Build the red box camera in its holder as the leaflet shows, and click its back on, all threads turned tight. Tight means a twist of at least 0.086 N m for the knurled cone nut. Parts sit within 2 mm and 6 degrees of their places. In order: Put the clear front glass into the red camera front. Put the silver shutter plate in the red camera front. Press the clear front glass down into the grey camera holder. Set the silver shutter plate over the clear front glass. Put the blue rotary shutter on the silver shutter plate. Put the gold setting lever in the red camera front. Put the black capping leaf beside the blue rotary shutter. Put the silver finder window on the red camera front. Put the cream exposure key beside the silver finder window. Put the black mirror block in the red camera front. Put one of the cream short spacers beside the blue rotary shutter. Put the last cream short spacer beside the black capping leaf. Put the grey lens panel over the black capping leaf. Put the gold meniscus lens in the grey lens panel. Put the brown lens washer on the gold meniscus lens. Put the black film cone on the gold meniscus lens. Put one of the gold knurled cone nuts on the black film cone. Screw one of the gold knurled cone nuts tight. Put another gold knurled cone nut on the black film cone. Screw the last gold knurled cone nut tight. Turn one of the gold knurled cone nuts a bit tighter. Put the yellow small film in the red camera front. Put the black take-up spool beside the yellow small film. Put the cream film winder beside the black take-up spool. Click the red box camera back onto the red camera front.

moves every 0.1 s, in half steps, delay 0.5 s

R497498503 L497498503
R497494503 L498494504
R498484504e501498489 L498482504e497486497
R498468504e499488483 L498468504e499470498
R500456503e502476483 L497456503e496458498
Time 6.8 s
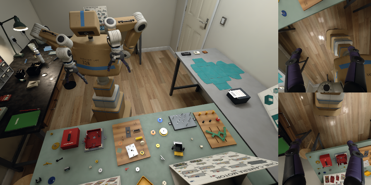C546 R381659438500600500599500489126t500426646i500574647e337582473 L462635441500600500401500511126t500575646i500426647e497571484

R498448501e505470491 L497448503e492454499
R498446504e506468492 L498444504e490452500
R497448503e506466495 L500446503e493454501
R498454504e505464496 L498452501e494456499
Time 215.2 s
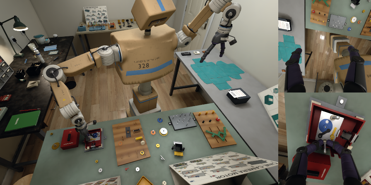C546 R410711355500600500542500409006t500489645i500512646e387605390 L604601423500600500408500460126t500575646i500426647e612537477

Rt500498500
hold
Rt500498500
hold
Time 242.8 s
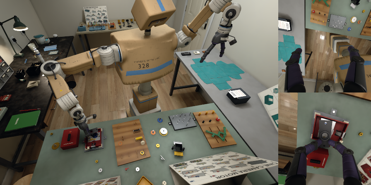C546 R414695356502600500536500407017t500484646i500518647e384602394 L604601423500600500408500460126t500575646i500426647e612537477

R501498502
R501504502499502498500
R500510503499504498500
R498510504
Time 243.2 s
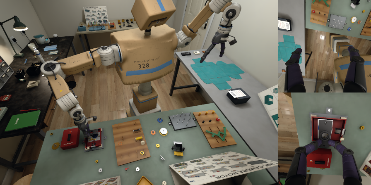C546 R414695356502600500523500403017t500484646i500518647e384602394 L604601423500600500408500460126t500575646i500426647e612537477

R501508504
R503502503499500498500
hold
hold
R500504503
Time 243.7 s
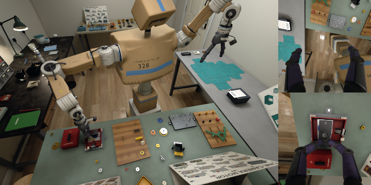C546 R414697356503600500522499402017t500484646i500518647e384603394 L604601423500600500408500460126t500575646i500426647e612537477

R500510503
R501510502
R503506503
hold
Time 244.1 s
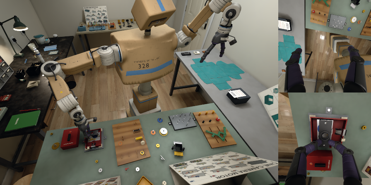C546 R414698356503600500521499402017t500484646i500518647e384603394 L604601423500600500408500460126t500575646i500426647e612537477

hold
hold
R501510502
R500522503
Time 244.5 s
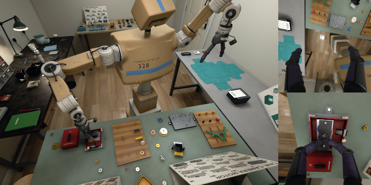C546 R414700356503600500521499402017t500484646i500518647e385603394 L604601423500600500408500460126t500575646i500426647e612537477

R500528503
R500526503
R500518503
R501510502
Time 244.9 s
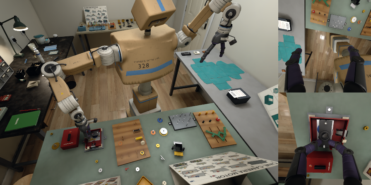C546 R414701356503600500521499402017t500484646i500518647e385603393 L604601423500600500408500460126t500575646i500426647e612537477

hold
hold
hold
hold
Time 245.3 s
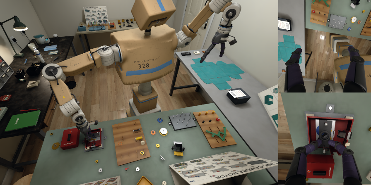C546 R414707356503600500521499402017t500484646i500518647e386605391 L604601423500600500408500460126t500575646i500426647e612537477

Rt500514493i500477490
Rt500505497i500488495
Rt500495499i500501499
Rt500492500i500506500
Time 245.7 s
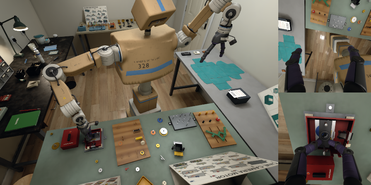C546 R414708356503600500521499402017t500484646i500518647e387605391 L604601423500600500408500460126t500575646i500426647e612537477

Rt500492501i500508501
Rt500495501i500506501
hold
hold
hold
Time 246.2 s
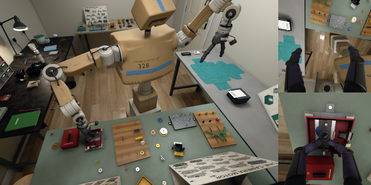C546 R414708356503600500521499402017t500483645i500517646e387605391 L604601423500600500408500460126t500575646i500426647e612537477

hold
R500486503
R500472503
R503452503
R503440503
R501440502
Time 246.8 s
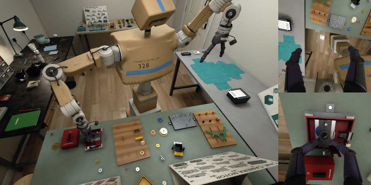C546 R414708356503600500521499402032t500476646i500524647e387605391 L604601423500600500408500460126t500575646i500426647e612537477

R501454502
R501472502
hold
hold
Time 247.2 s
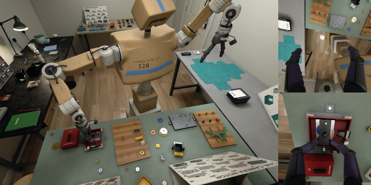C546 R414703356503600499521499402032t500476646i500524647e385604393 L604601423500600500408500460126t500575646i500426647e612537477

hold
R526496497t500501500i500499500
R552496488
R585498477500498503500
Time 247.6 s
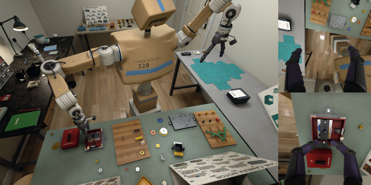C546 R414694356503600499521499402032t500475646i500524647e384602396 L604601423500600500408500460126t500575646i500426647e612537477

R608500471500496503500
R620500469
R625498467500496500500e588508418
R625498467500496500500e600502420
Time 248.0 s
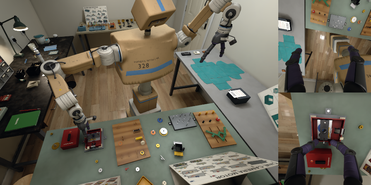C546 R416694355503600500521499402031t500476646i500524647e384602394 L604601423500600500408500460126t500575646i500426647e612537477

R627498465498496501500e608500429
R623498466e614494440
R624498468498496501500e624494450
R625498467e629498461
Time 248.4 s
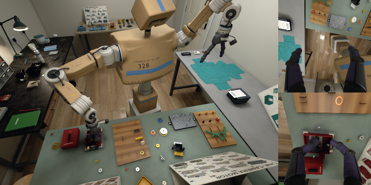C546 R436694349502600500523499403030t500476646i500523647e396604379 L604601422500600500408500460126t500575646i500426647e612537477

R623502466500496500500
R618512467
R611520471497496500500
R583522478
